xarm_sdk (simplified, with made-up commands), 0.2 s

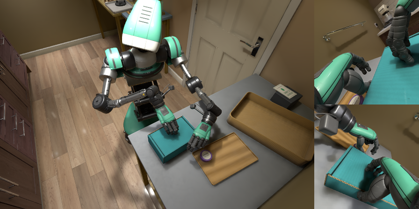R 614 -10 924, 13 15 -98, 97 17 15, 64, tips 15 10 124, 21 84 125, 5 95 125, -12 87 121, -28 84 109. L 757 36 914, 31 -46 -83, -54 64 -55, 24, tips 15 -27 124, 24 -66 125, 6 -66 125, -10 -40 66, -22 -39 60. Base. Camera 1066 -240 1693, -62 21 -76, 34 94 -2
right.set_servo_cartesian([613.8, -9.7, 923.8, 171.1, -7.4, 101.1])
right.set_gripper_position(570)
right.move_thumb(15.1, 10.2, 124.4)
right.move_index(20.9, 84.0, 125.4)
right.move_middle(4.8, 95.0, 124.8)
right.move_ring(-12.4, 87.3, 121.3)
right.move_little(-27.9, 83.5, 109.3)
left.set_servo_cartesian([757.3, 36.2, 914.2, -146.6, -3.0, -141.9])
left.set_gripper_position(214)
left.move_thumb(14.8, -26.9, 124.3)
left.move_index(23.8, -66.1, 125.2)
left.move_middle(6.0, -66.0, 125.1)
left.move_ring(-10.2, -40.3, 66.0)
left.move_little(-21.7, -38.6, 59.9)
base.move(0.0, 0.0, 0.0)

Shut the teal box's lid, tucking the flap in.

right.set_servo_cartesian([610.8, -10.4, 935.9, 172.6, -7.6, 100.9])
right.set_gripper_position(580)
right.move_thumb(15.1, 6.6, 124.4)
right.move_index(20.9, 87.6, 125.4)
right.move_middle(4.2, 87.4, 125.6)
right.move_ring(-12.5, 87.9, 121.4)
right.move_little(-27.5, 90.3, 108.8)
left.set_servo_cartesian([758.3, 36.1, 913.6, -146.6, -3.1, -141.9])
left.set_gripper_position(217)
left.move_thumb(14.8, -26.8, 124.1)
left.move_index(23.8, -66.2, 125.2)
left.move_middle(6.2, -65.8, 124.9)
left.move_ring(-10.3, -40.3, 65.1)
left.move_little(-21.4, -38.6, 59.9)
base.move(0.1, 0.1, 0.0)
